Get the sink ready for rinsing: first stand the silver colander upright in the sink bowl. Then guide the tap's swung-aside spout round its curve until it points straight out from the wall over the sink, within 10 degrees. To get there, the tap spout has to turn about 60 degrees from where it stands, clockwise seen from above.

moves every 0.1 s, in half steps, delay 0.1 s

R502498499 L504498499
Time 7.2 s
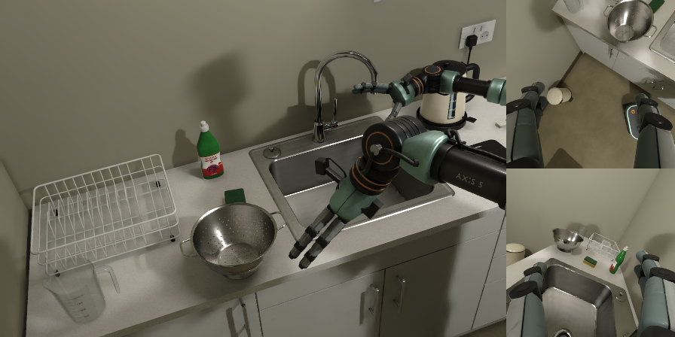C539 R570713577409507458459458581126t500425646i512574647m488574647e683698551 L514662400459590513564518575126t500575645i512426647m488426647e595605336

R502502499 L504502499
R502512499e496514501 L504514499e499512503
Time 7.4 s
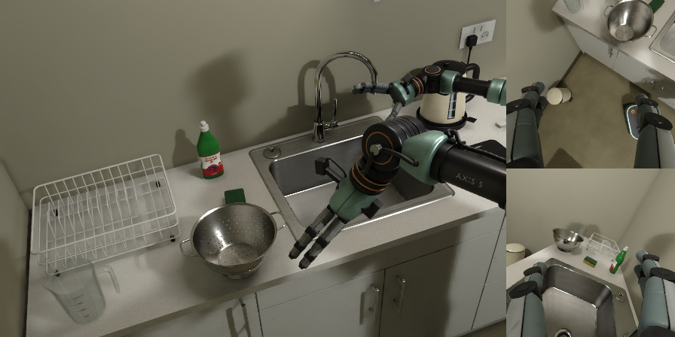C539 R570714577409507458459458581126t500425646i512574647m488574647e683698551 L514662400459590513564518575126t500575645i512426647m488426647e595605336

R504528499e498532501 L504528499e501528502
R502542499e498544501 L504542499e501542502
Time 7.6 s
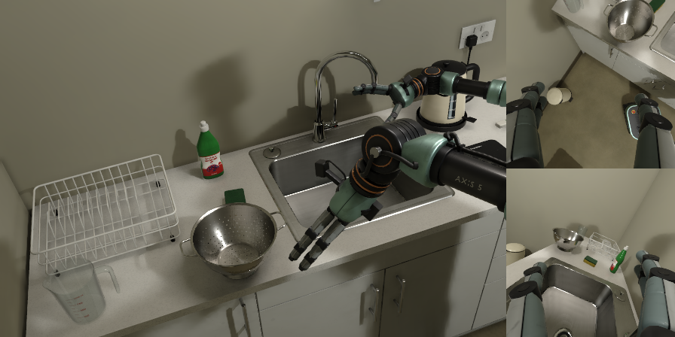C539 R570717577409507458459458581126t500425646i512574647m488574647e683701551 L514666400459590513564518575126t500575645i512426647m488426647e595608336

R503552501e493546498 L504552499e497552499
R503552501e493546498 L504554499e497552499
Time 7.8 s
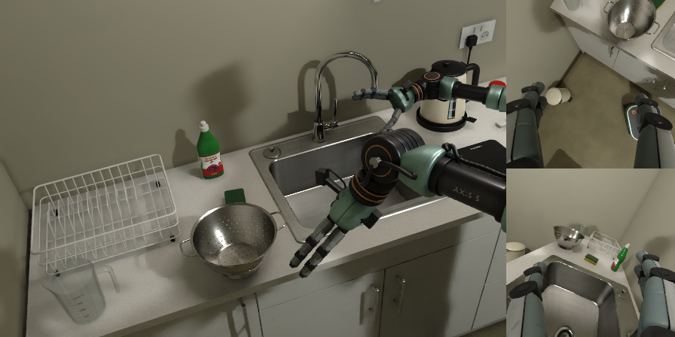C539 R570722578409507458459458581126t500425646i512574647m488574647e683706551 L514671400459590513564518575126t500575645i512426647m488426647e595614336

R502548499e496544500 L504550499e498546501
R502544499e497544499 L504542499e499540503
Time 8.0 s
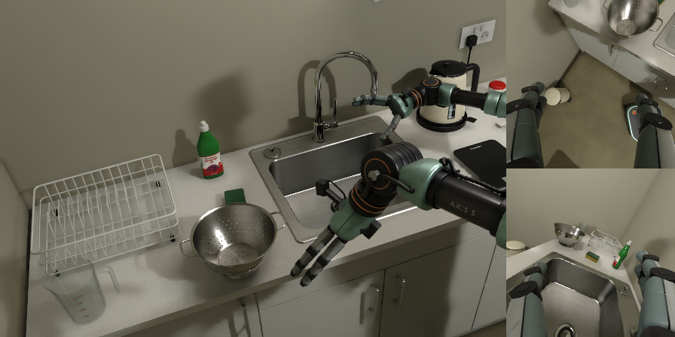C539 R570727578409507458459458581126t500425646i512574647m488574647e683711551 L514676400459590513564518575126t500575645i512426647m488426647e595619336

R504542499e497544499 L506540498e501538502
R504540499e498542501 L506538498e501538502
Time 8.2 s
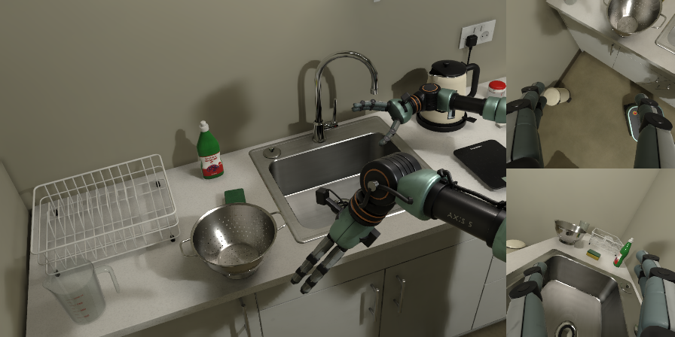C539 R570732577409507458459458581126t500425646i512574647m488574647e683715551 L514681400459590513564518575126t500575645i512426647m488426647e595624336

R504542500e498542501 L504540499e499538503
R502540499e498542501 L504540499e499536503
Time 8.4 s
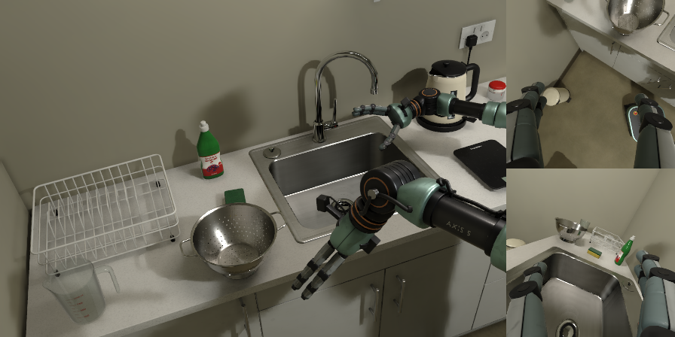C539 R570735577409507458459458581126t500425646i512574647m488574647e683717551 L514684400459590513564518575126t500575645i512426647m488426647e595626336

R502536499e496542501 L504538499e501534502
R502532499e499542503 L504534499e501530504
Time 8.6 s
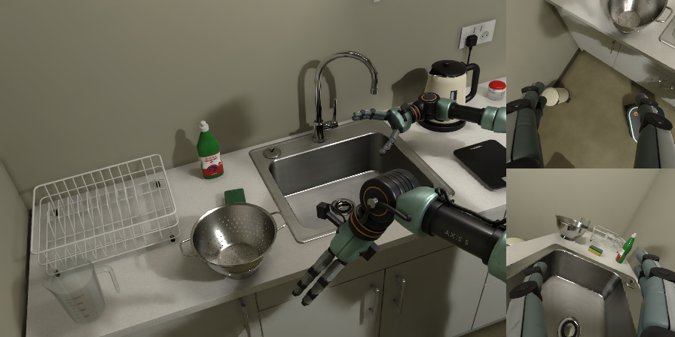C539 R570740577409507458459458581126t500425646i512574647m488574647e683724551 L514689400459590513564518575126t500575645i512426647m488426647e595632336

R503522501e501536504 L504522499e502520506
hold
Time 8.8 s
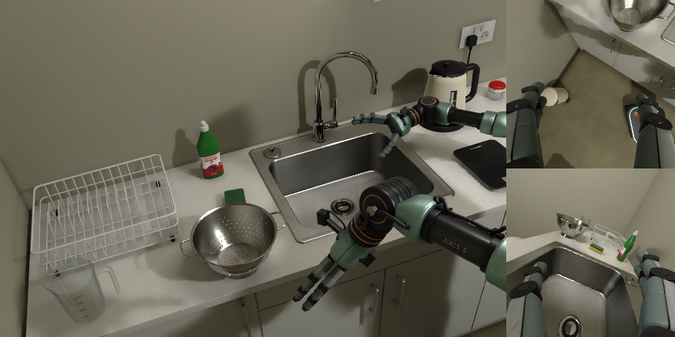C539 R570743577409507458459458581126t500425646i512574647m488574647e683726551 L514692400459590513564518575126t500575645i512426647m488426647e595634336

hold
R504498499
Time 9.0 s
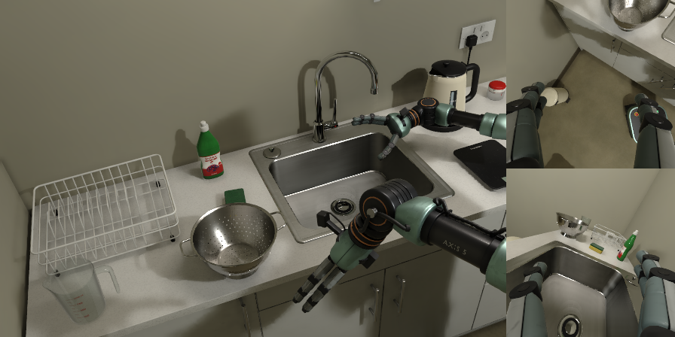C539 R570743578409507458459458581126t500425646i512574647m488574647e683728551 L514692400459590513564518575126t500575645i512426647m488426647e595635336

hold
hold
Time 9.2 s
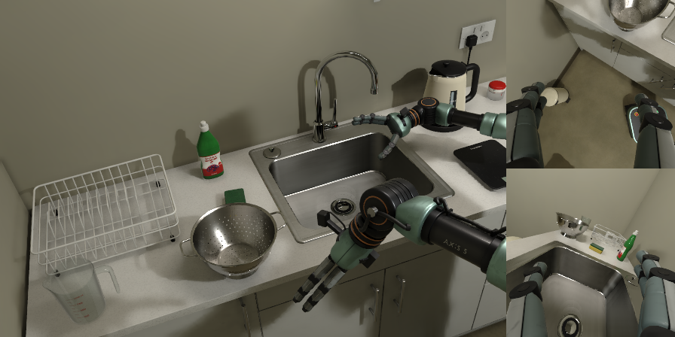C539 R570743577409507458459458581126t500425646i512574647m488574647e683728551 L514692400459590513564518575126t500575645i512426647m488426647e595635336

hold
L501498497
L499498496503498501500
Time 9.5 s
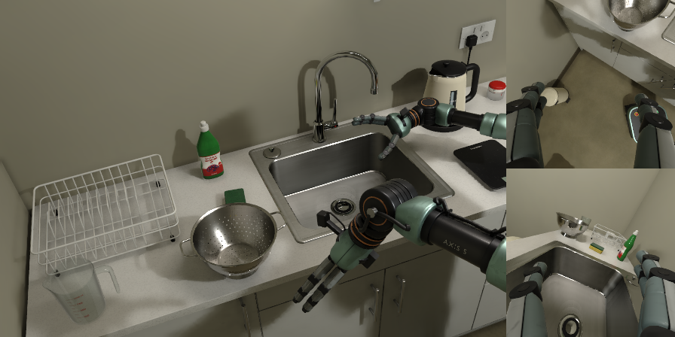C539 R570743577409507458459458581126t500425646i512574647m488574647e683728551 L514692400459590513564518575126t500575645i512426647m488426647e595635336

L493496494505494502500
L486496490508492504500
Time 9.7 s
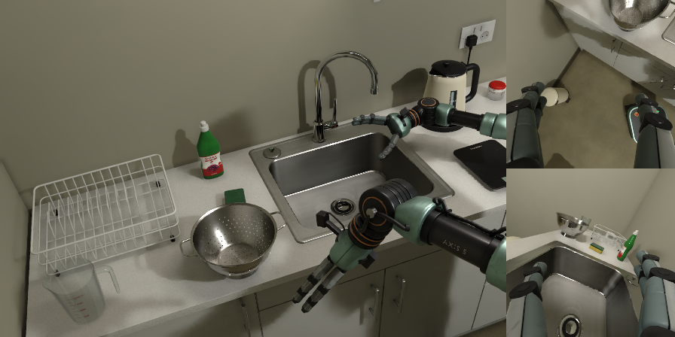C539 R570743578409507458459458581126t500425646i512574647m488574647e683728551 L513692400458590514563518576126t500575645i512426647m488426647e595636336

L481494488508488505500
L478496487511486507500
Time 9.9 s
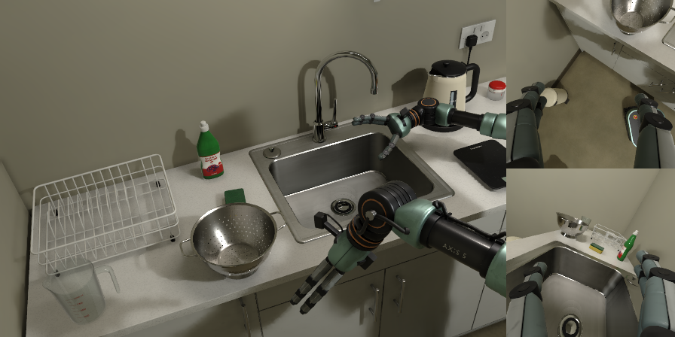C539 R570743577409507458459458581126t500425646i512574647m488574647e683728551 L512692399457589514561517578126t500575645i512426647m488426647e595637335

L475496484514484508500
L470498481517482506500
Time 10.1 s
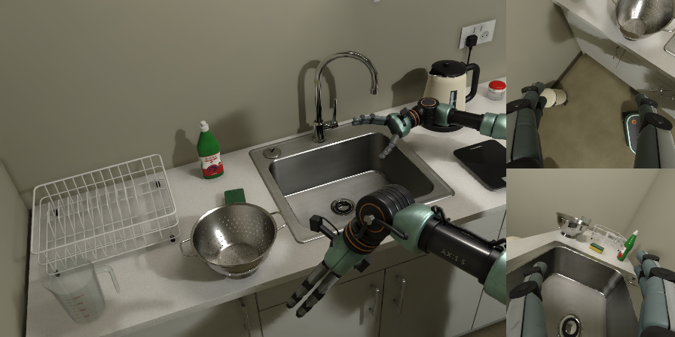C539 R570743577409507458459458581126t500425646i512574647m488574647e683728551 L509691397454587516555515582126t500575645i512426647m488426647e594644333

L465500479517480506500
L464504477519478506500
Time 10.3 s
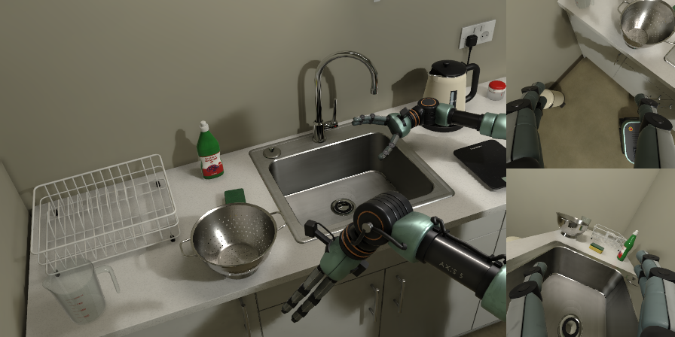C539 R570743577409507458459458581126t500425646i512574647m488574647e683728551 L505691396451585518550510586126t500575645i512426647m488426647e594649333

L462506478521476505500
L460510479523474504500e490572502
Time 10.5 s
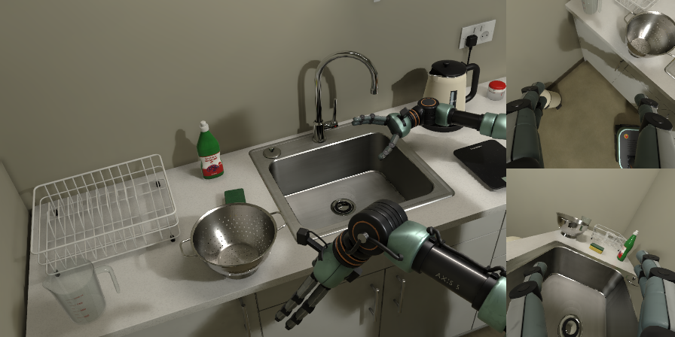C539 R570743577409507458459458581126t500425646i512574647m488574647e683728551 L501692393448583520543505590126t500575645i512426647m488426647e592657332

L458516479523472504500e488576507
L460524485527470503500
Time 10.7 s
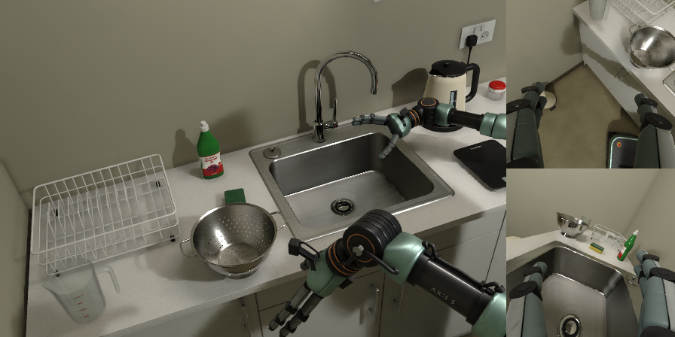C539 R570743577409507458459458581126t500425646i512574647m488574647e683728551 L496693391445580522534498594126t500575645i512426647m488426647e591664333

L459528487526470501500
L460534491525470499500
